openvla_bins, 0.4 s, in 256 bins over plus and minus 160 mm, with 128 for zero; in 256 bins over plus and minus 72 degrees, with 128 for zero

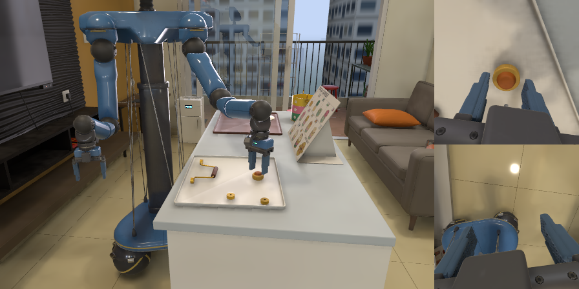R -526 133 1348, 2 96 29, -98 7 -17, 94. L 155 90 1215, 0 94 34, 71 24 -66, 48. Base. Camera 1361, -1 -94 -34

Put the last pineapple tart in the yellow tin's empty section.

128 128 128 128 128 128 255 128 141 132 128 128 128 119 128 128 128
